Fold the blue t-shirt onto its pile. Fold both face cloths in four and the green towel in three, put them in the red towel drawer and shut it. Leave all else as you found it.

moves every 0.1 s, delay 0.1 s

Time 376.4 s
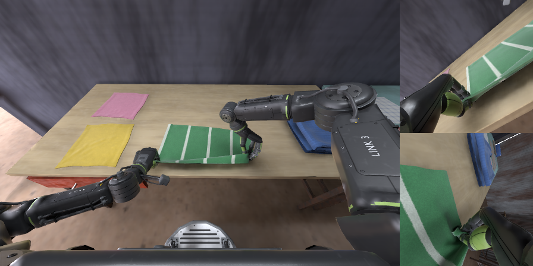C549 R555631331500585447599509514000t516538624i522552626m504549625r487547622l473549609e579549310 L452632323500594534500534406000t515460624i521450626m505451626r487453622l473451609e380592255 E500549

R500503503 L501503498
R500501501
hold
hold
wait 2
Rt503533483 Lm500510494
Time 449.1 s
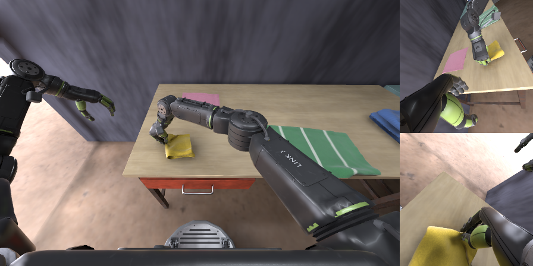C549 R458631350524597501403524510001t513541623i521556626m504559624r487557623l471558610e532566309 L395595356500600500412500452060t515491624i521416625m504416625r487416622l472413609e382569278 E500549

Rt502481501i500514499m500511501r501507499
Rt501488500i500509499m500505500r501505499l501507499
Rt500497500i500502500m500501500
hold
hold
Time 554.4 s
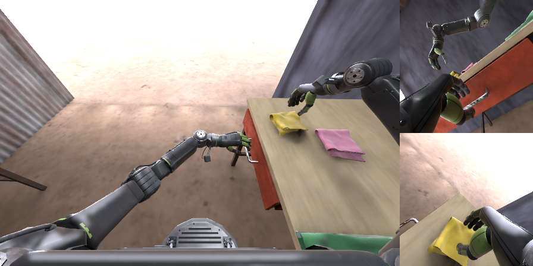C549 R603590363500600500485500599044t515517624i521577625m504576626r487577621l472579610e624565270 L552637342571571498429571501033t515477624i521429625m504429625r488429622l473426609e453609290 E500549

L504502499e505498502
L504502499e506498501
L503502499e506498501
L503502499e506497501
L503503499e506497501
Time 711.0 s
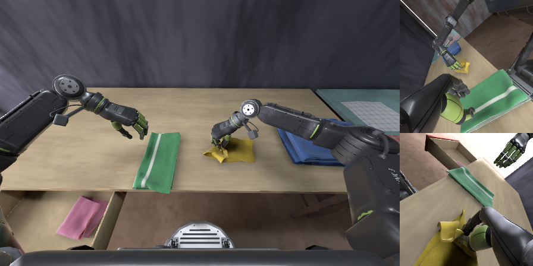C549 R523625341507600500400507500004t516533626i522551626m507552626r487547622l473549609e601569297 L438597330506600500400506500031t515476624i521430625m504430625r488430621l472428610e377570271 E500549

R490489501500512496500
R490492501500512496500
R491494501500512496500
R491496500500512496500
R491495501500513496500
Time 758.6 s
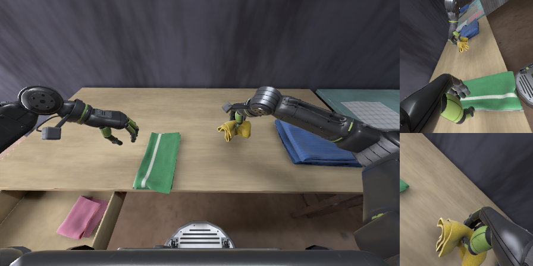C549 R541605354500600500492500600014t510534623i522562626m505563626r488560622l472557609e609566292 L433595323500600500409500458027t515475624i521432626m504432625r487431622l472429610e370566256 E500549

R506498499500507499500
hold
hold
R501499499
hold
hold
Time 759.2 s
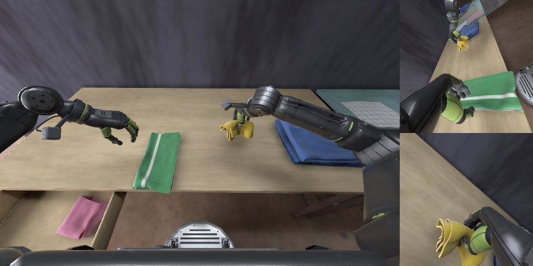C549 R543605354501600500500500600014t510534623i522562626m505563626r488561622l472556609e609565292 L433595323500600500409500458027t515475624i521432626m504432625r487431622l472429610e370566256 E500549

B500500501
B501500504
B501501511
B502502518
B503503524
B504503531
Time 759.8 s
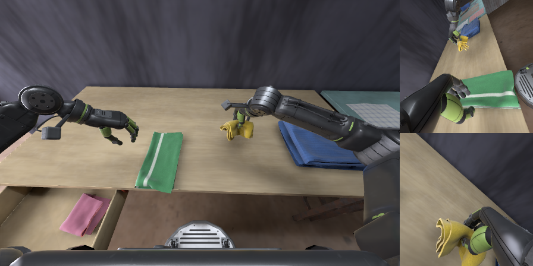C549 R543605354501600500500500600014t510534623i522562626m505563626r488560622l472556609e608565293 L433595323500600500409500458027t515475624i521432626m504432625r487431622l472429610e369566255 E500549

B504503537
B505504543
B505505549
B506505555
B507506560
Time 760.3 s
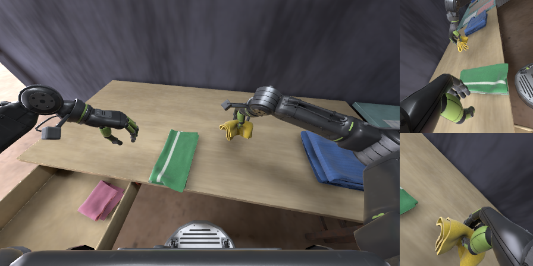C549 R543605354501600500500500600014t511534623i522562626m505562626r488560622l472556609e607565295 L433595323500600500409500458027t515475624i521432626m504432625r487431622l472429610e369566253 E500549

B507507564
B507507568
B508507572
B508507575
B508508578
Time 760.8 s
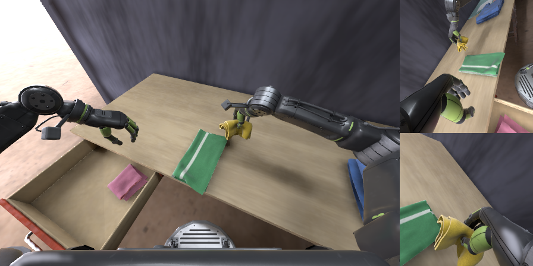C549 R543605354501600500500500600014t514534624i522562626m505562626r488559622l472556609e609565292 L433595323500600500409500458027t515475624i521432626m504432625r487431622l472429610e370566255 E500549

B509508580
B509508581
Ri498480492 B509508583
B509509584
B509509584
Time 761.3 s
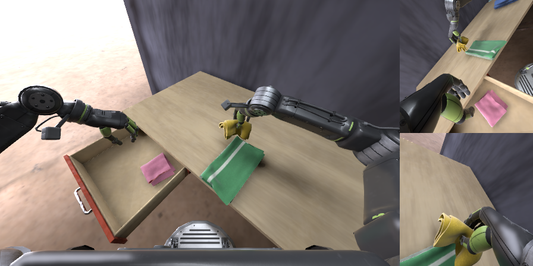C549 R543605354501600500500500600013t516534624i522562626m504562626r488558622l472556609e606565296 L433595323500600500409500458027t515475624i521432626m504432625r487431622l472429610e368566252 E500549

Rt503533485 B509508582
Rm500488495 B509508582
B509508580
Rm500488495 B508508578
B508508575
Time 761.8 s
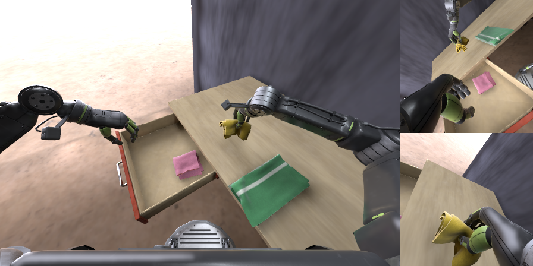C549 R543605354501600500500500600013t518534624i522563626m504561626r488557621l472556609e606565295 L433595323500600500409500458027t515475624i521432626m504432625r487431622l472429610e369566252 E500549

Rm501488495 B508507572
Rr500497499 B508507568
B507506564
Ri498479492 B506506559
Rr500497499 B506505554
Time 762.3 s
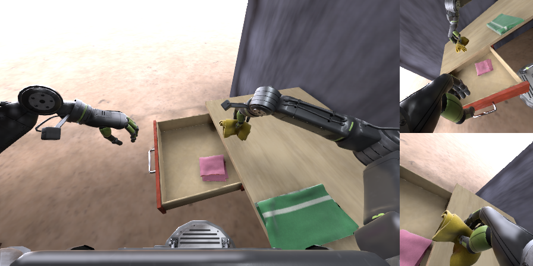C549 R543605354501600500500500600012t520534624i522563626m504560626r488556621l472556609e609565292 L433595323500600500409500458027t515475624i521432626m504432625r487431622l472429610e370566255 E500549

B506505549
Rl500499500 B505504543
B504504537
Rt499532485r501497499 B503503530
B503502524
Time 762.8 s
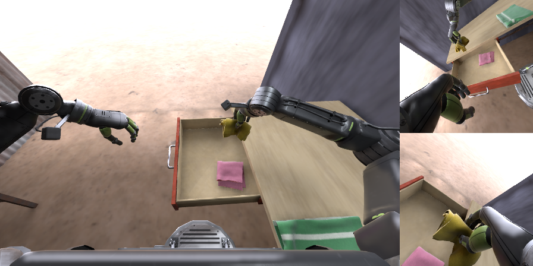C549 R543605354501600500500500600012t521535624i521563626m504560626r487555621l472555609e608565293 L433595323500600500409500458027t515475624i521432626m504432625r487431622l472429610e370566254 E500549

B502501518
B501501511
hold
hold
hold
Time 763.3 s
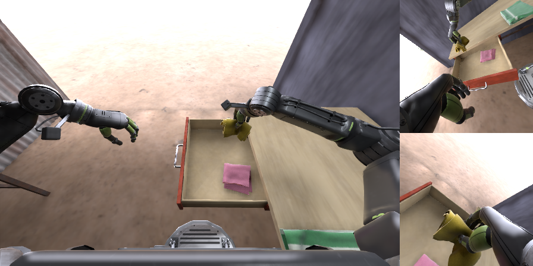C549 R543605354501600500500500600012t521535624i521563626m504560626r488554621l472555609e609565292 L433595323500600500409500458027t515475624i521432626m504432625r487431622l472429610e370566255 E500549

hold
R501502499 L501502499
R501509499e500509500 L501509499e500510500
R500517499e499518501 L500517499e500519500
R500523499e499524500 L500523499e500523500
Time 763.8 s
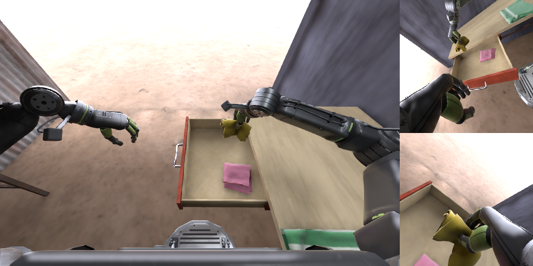C549 R543606354501600500500500600012t521535624i521563626m504560626r488554621l472555609e609565292 L433596323500600500409500458027t515475624i521432626m504432625r487431622l472429610e370566255 E500549

R500522499e500522500 L500522499e500521500
R501522499e500521500 L501522499e500521500
R501521499e500522500 L501520499e500522500
R501519499e500521500 L501519499e500521501
R500516499e500520501 L501516499e500521501
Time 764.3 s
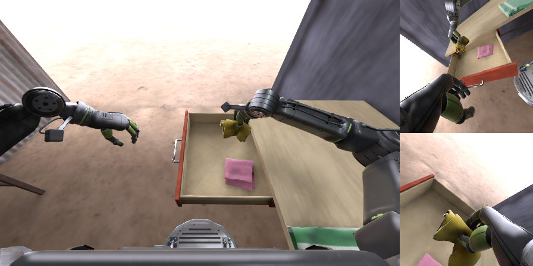C549 R543606354501600501500499600012t521535624i521563626m504560626r488554621l472555609e609566292 L433596323500600500409500458027t515475624i521432626m504432625r487431622l472429610e370566255 E500549

R500511499e500515501 L500510499e501518502
Re499507501 L500503499
Rm500489495
hold
L501500499
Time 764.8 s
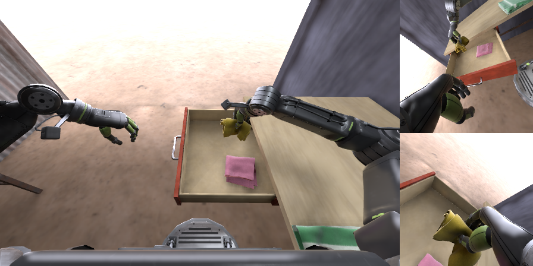C549 R542605354501600501500499600012t521535624i521563626m503560626r488554621l472555609e609565292 L433595323500600500409500458027t515475624i521432626m504432625r487431622l472429610e370566256 E500549

hold
R501500499i499478492
R501503500499500500500
R501507501497500500500
R501511502496500500500t498533485m502488495
R501514503495500500500
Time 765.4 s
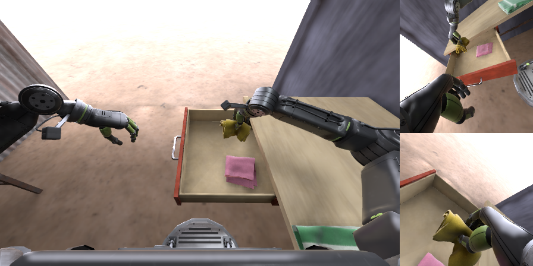C549 R543609355501600496500504600012t522534624i522563626m504559626r488554621l472555609e608566293 L433595323500600500409500458027t515475624i521432626m504432625r487431622l472429610e370566256 E500549

R501518503494500500500l500499500
R502520504493500501500i497478492
R502520504493500501500t498534484
R501520504493500500500
R501520504493500500500i500477491m500489495
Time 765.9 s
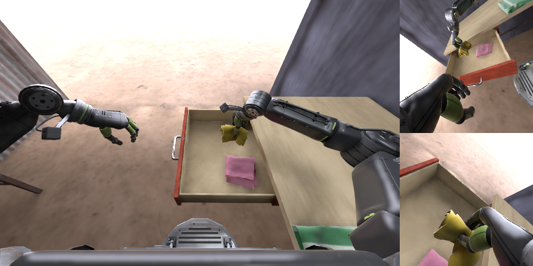C549 R543619357501599484500516599012t521534624i519563626m504558626r488554620l472554609e604570295 L433595323500600500409500458027t515475624i521432626m504432625r487431622l472429610e370566256 E500549

R502519504493500501500
R503519505494500501500
R505519506494500500500m501489495l500499500
R507519506495500500500e493504504
R507518506495500500500e494503503
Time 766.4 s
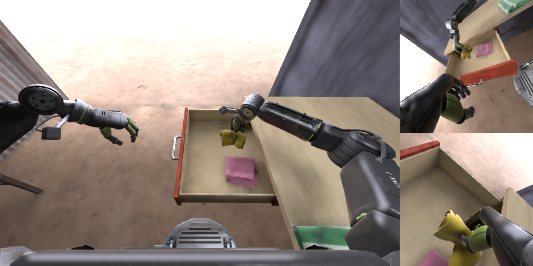C549 R545630360500596472500528596012t521533625i521562626m504558626r488554620l472554609e600574297 L433595323500600500409500458027t515475624i521432626m504432625r487431622l472429610e370566256 E500549

R508517507496500500500e493504504
R508517508497500500500
R507515510501500500500
R506512511505500500500
R505510513508500500500t499536483
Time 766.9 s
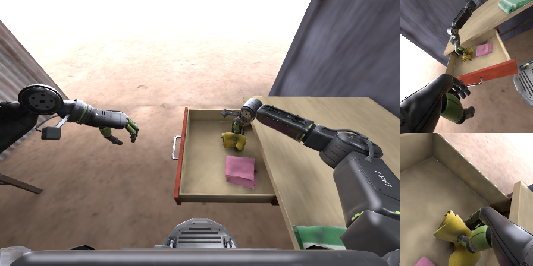C549 R549639365500596471500529596012t521533625i521562626m504558625r488554620l472553609e598576298 L433595323500600500409500458027t515475624i521432626m504432625r487431622l472429610e370566256 E500549

R504509515510500500500
R502508516512500501500
R501506515513500501500
R501504512512500500500
R500502509510500500500
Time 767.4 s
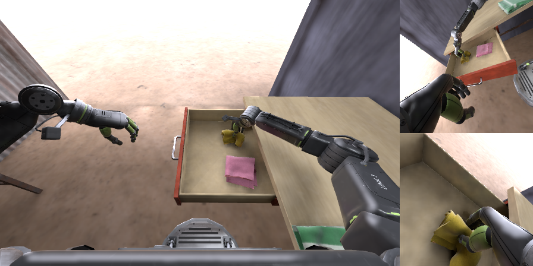C549 R550644375500600493500507600011t521535624i521563627m504559626r488554621l472553609e598580296 L433595323500600500409500458027t515475624i521432626m504432625r487431622l472429610e370566256 E500549

R500503507508500500500m500488494
R501502505506500500500
hold
Rt499533484
hold
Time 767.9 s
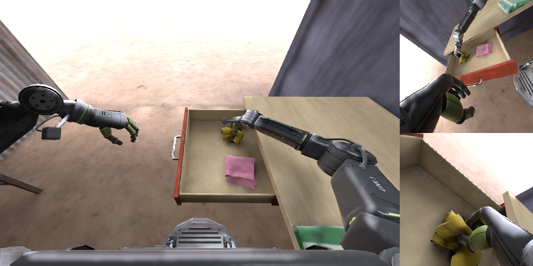C549 R550644377500600500499500600011t521536624i520564627m503559626r488554621l472553609e598582295 L433595323500600500409500458027t515475624i521432626m504432625r487431622l472429610e370566256 E500549

hold
R501501499
R501502499
hold
R501503499
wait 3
R501503499
hold
R500503498
hold
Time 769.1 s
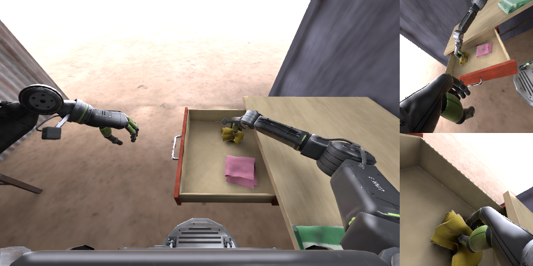C549 R550645378500600500499500600011t521536624i520564627m503559626r488554621l472553609e598582295 L433595323500600500409500458027t515475624i521432626m504432625r487431622l472429610e370566256 E500549

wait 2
Rt497523491i500484495m502495497r499505501l499507502
Rt495495500i501506500m501513500r499522503l498518503
Rt494470501i500520500m501525500r499535501l499533500
R501503498t494464500i500526498m500528498r501528500l501531497
Rt496465498i500525497m500521498
Rt497477496i500513498r500507499l502509497
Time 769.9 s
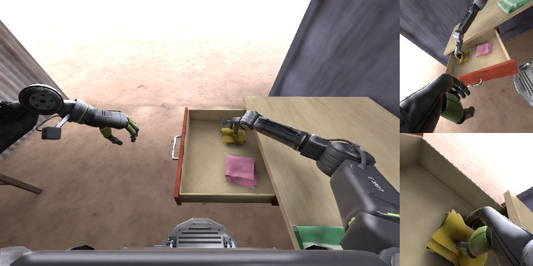C549 R550646377500600500500500600065t516507625i521587626m504587626r488588623l471588610e598582295 L433595323500600500409500458027t515475624i521432626m504432625r487431622l472429610e370566256 E500549

Rt498487497i500502500m500503500
Rt500498499
R500500500t501507502
R500502500t501509502i500499500
R500502499t501508502
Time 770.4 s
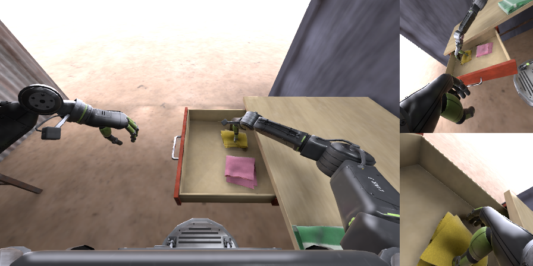C549 R550647377500600500500500600082t514496624i521593626m504593625r487593622l472594607e598583295 L433595323500600500409500458027t515475624i521432626m504432625r487431622l472429610e370566256 E500549

R501502499
R501503499t501504501
R501503500t501504501
R500502500
R500502499t500504500
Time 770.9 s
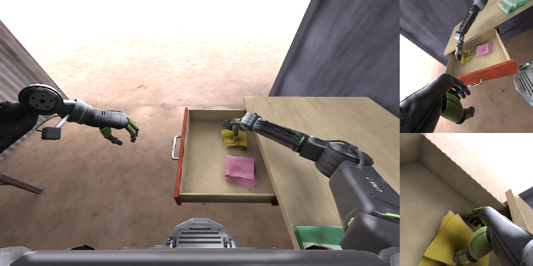C549 R550648377500600500499500600079t515499624i521593625m504593625r487593622l472594607e597583295 L433595323500600500409500458027t515475624i521432626m504432625r487431622l472429610e370566256 E500549

R501502499t501505500
Rt501505500
R501502500
hold
R501502499t501505501
R501502499t501506501
hold
Rt501506501
R501503499
Rt501506501
hold
hold
R501502500t501506501
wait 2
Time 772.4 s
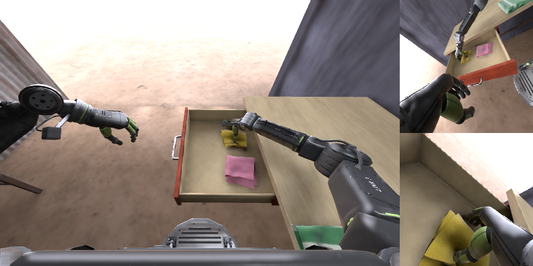C549 R550648377500600499499501600077t515501624i521593625m504593625r487593622l472594607e597583295 L433595323500600500409500458027t515475624i521432626m504432625r487431622l472429610e370566256 E500549

Rt501507500
R501503499
Rt502507500
hold
hold
hold
hold
Rt502506501
hold
hold
Rt502505501
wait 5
R501503498t502495501i500509500m500510500r500509500l500508496
R501503497t502489499i500513499m500513500r500511500
R501504496t502486497l500507496
R501504494t501487496r500506500l499506497
